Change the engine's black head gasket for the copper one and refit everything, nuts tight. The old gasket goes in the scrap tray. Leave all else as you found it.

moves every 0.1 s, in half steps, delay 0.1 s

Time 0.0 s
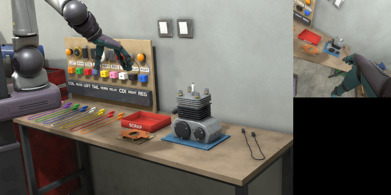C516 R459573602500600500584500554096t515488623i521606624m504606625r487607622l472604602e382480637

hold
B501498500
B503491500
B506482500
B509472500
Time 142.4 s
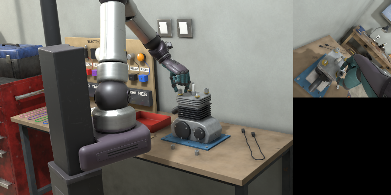C516 R522612667501600501580500441014t515526624i515568626m507543574r490541565l478539559e466511611

R496502499499622502500t500504500i500494500
R496502499499578502500
R498500499501534502500t500504500i501494500
R497498497501504502500t500504500i501496500
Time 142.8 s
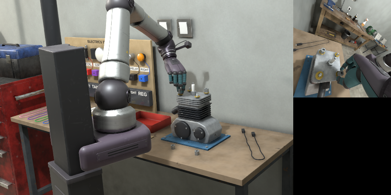C516 R522612667501600500531499405009t515530624i515563626m507543574r490541565l478539559e470520625

R499498496501468502500
R499500496501424502500i500496499
R501500498500386500500t500509497i501489496m500500498r500500498l500500499
R499498496500362500500t501515494i503482493m500500497r500500497l501500497
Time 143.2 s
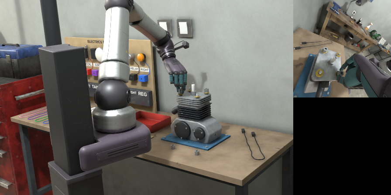C516 R522612667500600500550500413006t516531624i516561626m506543574r490541565l478539559e469518623

R499498498500354500500t501515495i503484494m500500497
R499498498500350500500t501517494i503484494m500500497r500500497l501501497
R498498499500350500500t501518494i502483493m500500497r500500497
R498498499502350499500m500500497l500500498
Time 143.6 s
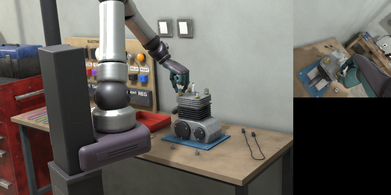C516 R522612667500600500597500474004t516532624i517558625m507544570r490541562l479540556e465510608

R497498497502364499500m500500497r500500497l500500498
R497498497502386499500
R497498497502408499500m500500497r500501497l500501498
R497498497502422499500
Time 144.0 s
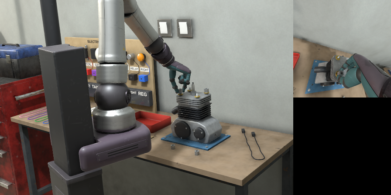C516 R522612668500600499589501545004t516533624i516559625m507544567r490541559l479540553e466505593

R499498496502428499500i503482493m500500497l500501498
R501498496502434499500m500501498r500501499
R501498496500440500500
R501498496500444500500
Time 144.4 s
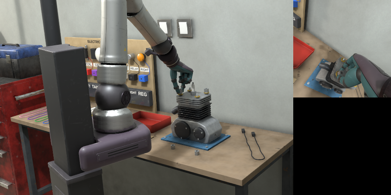C516 R522612668500600499565500576004t515533624i516559625m507544564r490542557l478541551e470504587

R501498496501444502500m500501499r499501499l500501500e560506468
R501498496501442502500
R499498496501434504500
R499498496503426503500
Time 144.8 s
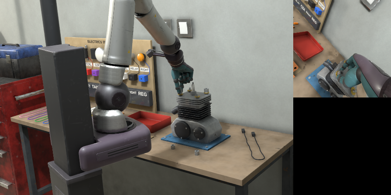C516 R522612668501600499539501592004t516533624i516560625m507545563r490543556l478542551e478504582

R499498498503420503500e605532458
R499496498503406503500
R499496498502386501500
R499496498501368504500
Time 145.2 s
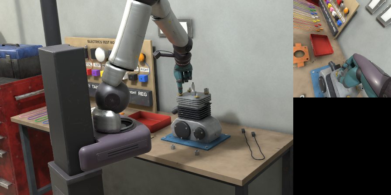C516 R522612668501600499494501600005t515533624i516559625m507546563r490543556l478542551e493509576

R501496498501356504500
R501496498501352502500
R499498498501352502500
R499498498500352500500
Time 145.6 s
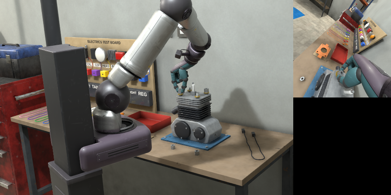C516 R522612668500600500426500567005t516533624i516559625m507545563r490543556l478542551e516522575

R499498498500352500500
R499498498500376500500
R499498498499418502500t501516494
hold
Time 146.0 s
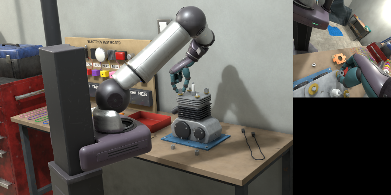C516 R522612668500600501400500497005t515533624i516559625m507545563r490543556l478542551e528536588

hold
R499498498
hold
hold
R499492498
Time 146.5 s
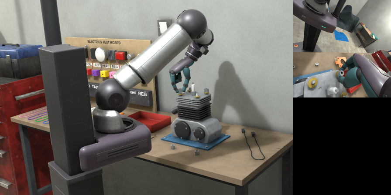C516 R522612667499600500401499486005t515533623i516559625m507545563r490543556l478542551e529538592

R499488498
R499488498
hold
hold
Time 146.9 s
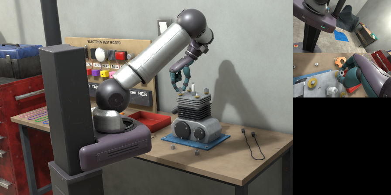C516 R522611668499600500401499487005t515533623i516559625m507545563r490543556l478542551e529538592

hold
R492480494499502498500t501515495i503484494
R484466488499508498500t501512496i503487495
R466464474500532500500t501510497i502489496
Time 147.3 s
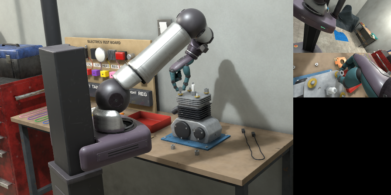C516 R521609667500600500401500487005t515533623i516559625m507545563r490543556l478542551e528538592

R449474462500558500500t501508498i501490497
R431488450502582499500t501507498i500492497
R421498442502594499500i501493498
R421514442500598500500t502506498
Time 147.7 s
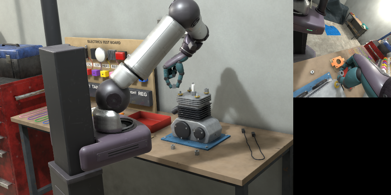C516 R513605662501600500402501517006t514532624i516559625m507545563r490543556l478542551e522528582

R426536447501598502500i501494498
R438572454501584502500
R451606463501566502500t501506499
R468636473500544500500m500499501
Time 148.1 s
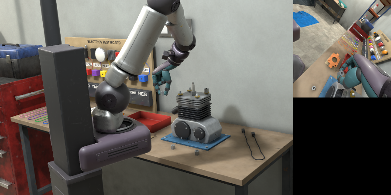C516 R502612654500600500423500563006t515531623i516559625m507545563r490543556l478542551e507515568

R481652484500532500500
R492658492502524499500i501495499r500500501
R495660495502520499500l501499501
R497650497501518498500
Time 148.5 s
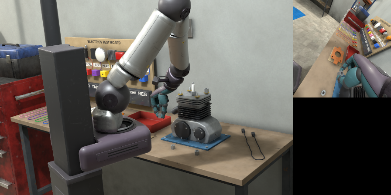C516 R499636652499600500436500577006t515532624i516560625m507544563r490543556l478542551e515521570

R497638497499516498500i501493498
R497612497
R497588497
R499558498
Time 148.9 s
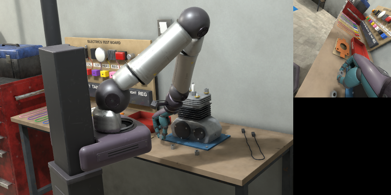C516 R499658652499600500442500582005t515532624i516560625m507544563r490543557l478541552e529536577

R499536498
R500518500
R498508499
hold
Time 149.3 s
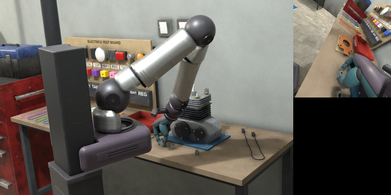C516 R499664652500600500443500582005t515531624i516559625m507544563r490543557l478541552e534542580

R499502498500502500500
hold
hold
Rt501503499i500497499
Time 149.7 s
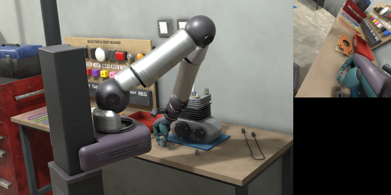C516 R499664652500600500443500582006t515531624i516559625m507544563r490543557l478541552e534543580

Rt501500500i499500500
Rt500498500i500502500
R499502498t500496500i500505500
Rt500494500i500509500m500500502r500500502l500500502
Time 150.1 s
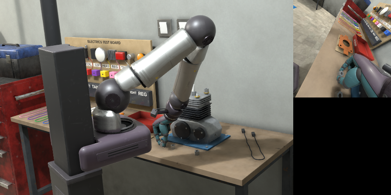C516 R499664652500600500443500582007t515530624i516559625m507544564r490543557l478541552e534543580

Rt500493501i499510501m500499505r500498503
Rt500493501i499510501m500500506r500499503l500498505
Rt500493501i498508501m499500506r500497504
Ri498507501m499500506r500498504l500500503
